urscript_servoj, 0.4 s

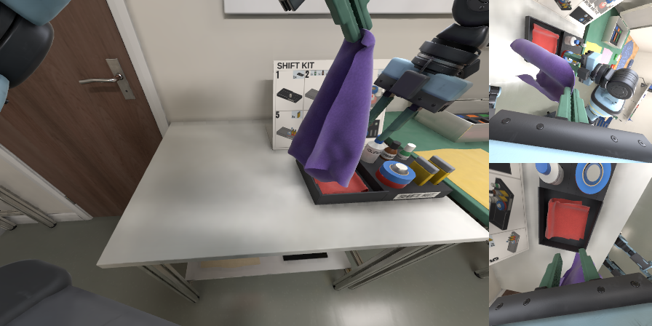R joints 140 32 -84 73 108 -100 93, 597 -183 198, 0 21 -98, -74 -66 -14, 32. L joints 154 18 -79 78 119 -70 86, 529 -55 372, 20 -66 -72, 22 -69 69, 3. Torso joints 301. Base. Head 14 43. Camera 226 20 387, 71 18 -68, 24 -97 0
servoj([2.4499, 0.5621, -1.4697, 1.2808, 1.8919, -1.7366, 1.6229]) # right
rq_move(180) # right
servoj([2.6878, 0.3194, -1.3806, 1.3606, 2.0853, -1.2297, 1.5003]) # left
rq_move(248) # left
set_torso([0.301])
set_base([0.000, 0.000, 0.0000])
set_head([0.2440, 0.7505])

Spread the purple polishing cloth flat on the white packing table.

servoj([2.4494, 0.5630, -1.4694, 1.2808, 1.8918, -1.7364, 1.6220]) # right
servoj([2.6869, 0.3097, -1.3738, 1.3520, 2.0814, -1.2202, 1.4998]) # left
rq_move(242) # left
